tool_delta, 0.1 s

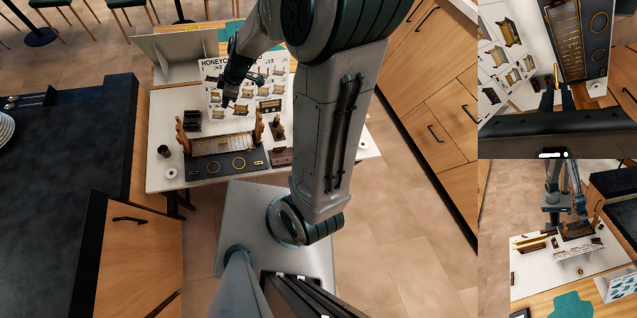R -54 535 475, -29 96 1, -4 0 -100, 13. Base. Head 8 66. Camera 1599, 0 91 41, 100 0 0

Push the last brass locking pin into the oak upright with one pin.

R456492531499518494495 B500500500 E499499
